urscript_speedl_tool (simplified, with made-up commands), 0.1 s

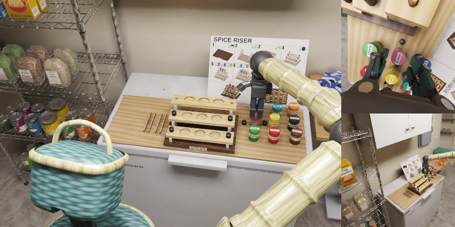R 272 972 1034, 0 100 0, 22 0 98, 56. Camera 1077, -6 68 73, 100 8 0

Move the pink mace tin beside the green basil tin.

speedl(in_tool([0.005, 0.004, 0.074, 0.00, 0.00, 0.00]), a=5)
rq_move(127)
